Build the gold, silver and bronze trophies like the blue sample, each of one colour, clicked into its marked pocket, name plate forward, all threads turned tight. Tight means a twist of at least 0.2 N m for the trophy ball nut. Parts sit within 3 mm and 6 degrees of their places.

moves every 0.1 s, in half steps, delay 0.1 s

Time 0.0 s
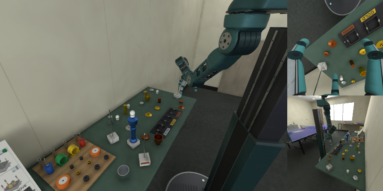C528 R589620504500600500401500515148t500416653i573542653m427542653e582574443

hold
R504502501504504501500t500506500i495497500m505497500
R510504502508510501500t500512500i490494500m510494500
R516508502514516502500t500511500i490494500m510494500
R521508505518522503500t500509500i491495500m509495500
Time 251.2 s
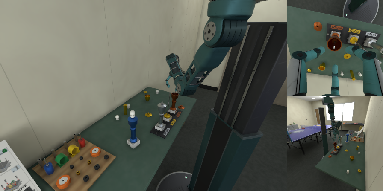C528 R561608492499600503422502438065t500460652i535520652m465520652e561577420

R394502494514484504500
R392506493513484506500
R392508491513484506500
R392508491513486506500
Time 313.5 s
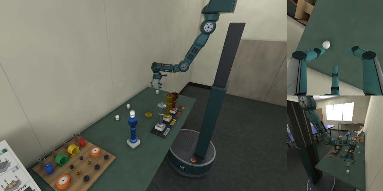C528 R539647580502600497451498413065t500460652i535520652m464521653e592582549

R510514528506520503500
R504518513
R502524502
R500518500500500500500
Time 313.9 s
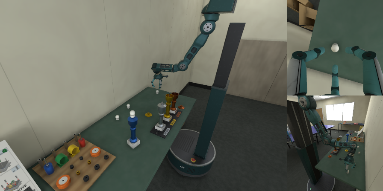C528 R541651587500600500438500422065t500460652i535520652m464521653e591582551

R500510500
hold
hold
hold
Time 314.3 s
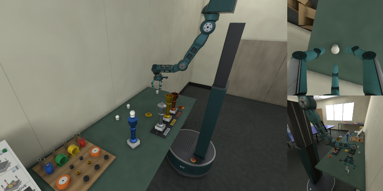C528 R541654587500600500438500422065t500460652i535520652m464521653e591582551

R500514498t500505501i496498501m505497500
R500530498t500510501i491495501m510494500
R498540500t500502500i499499500m502499499
R498542500t500506498i491495497m509495497
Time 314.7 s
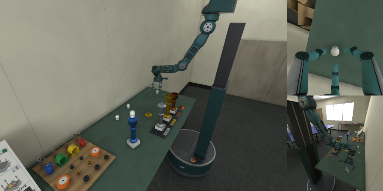C528 R541658587500600500438500422052t500466653i530517653m470517653e590581552

R500538500t500503500i497498500m503498500
R500528500
R500514500500500500500t500500501i501501501m499501501
Rt500508498i490494497m510494497
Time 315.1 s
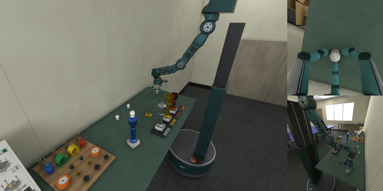C528 R541665587500600500438500422045t500469653i527515652m474515652e587579553

Rt500502500i498499500m501499500
Rt500507498i492495497m508495497
Rt500500501i501500501m499500501
Rt500506501i496498501m504497501
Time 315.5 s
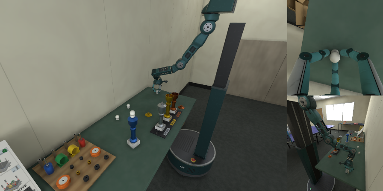C528 R541665587500600500438500422032t500475651i520512651m480512651e586579553

Rt500501501i502501502m498501502
Rt500505498i494496498m506496498
Rt500502500i499499500m501499500
Rt500504500i497498500m503498500
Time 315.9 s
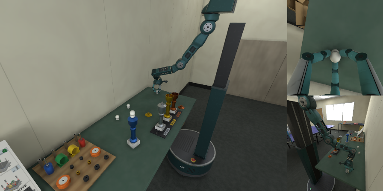C528 R541665587500600500438500422027t500478652i519511652m481511652e586579553

Rt500505498i493496497m507496497
Rt500512494i484491491m516491491
Rt500517491i477487486m523487486
hold
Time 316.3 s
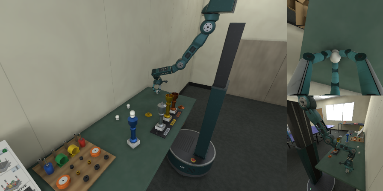C528 R541665587500600500438500422024t500480651i518510651m482510651e586579553

R500498500i479488488
R498488498500498500500
R499478494500496500500
R497476481498488498500
